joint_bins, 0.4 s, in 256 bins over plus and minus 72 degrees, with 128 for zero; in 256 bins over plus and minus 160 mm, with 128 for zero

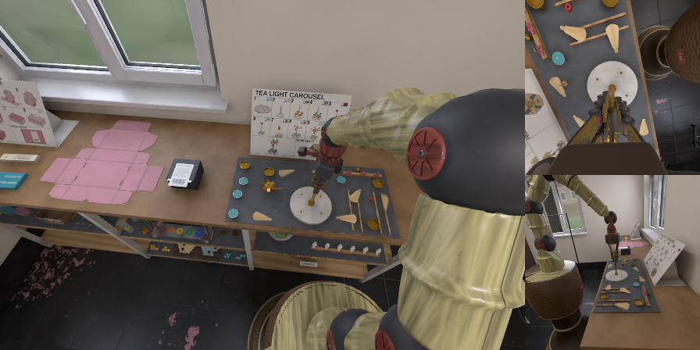R joints 0 -1 31 107 0 42 108, 492 4 154, 0 0 -100, -95 31 0, 11. Torso joints 185. Base. Camera 48 193 865, 57 1 -82, 2 -100 0

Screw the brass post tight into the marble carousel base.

127 128 128 128 127 128 213 40 128 128 128 128
